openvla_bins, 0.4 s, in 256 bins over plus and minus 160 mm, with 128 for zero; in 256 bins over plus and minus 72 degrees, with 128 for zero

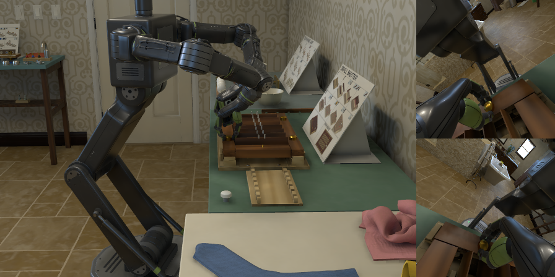R 71 -7 1765, 1 95 30, -98 -5 18, 17, tips 15 31 124, 24 62 125, 6 63 125, -10 42 56, -22 41 52. L 72 -84 2007, 0 96 29, 100 -1 2, 17, tips 14 -30 124, 25 -62 126, 6 -61 124, -10 -41 57, -22 -41 51. Base. Camera 588, -2 -95 -30

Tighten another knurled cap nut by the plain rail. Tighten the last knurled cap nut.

128 128 129 130 211 154 6 128 128 128 128 128 128 128 128 128 128 128 128 128 128 128 127 127 128 130 211 154 4 129 124 126 128 129 128 128 129 128 128 127 127 128 128 128 128 128 128
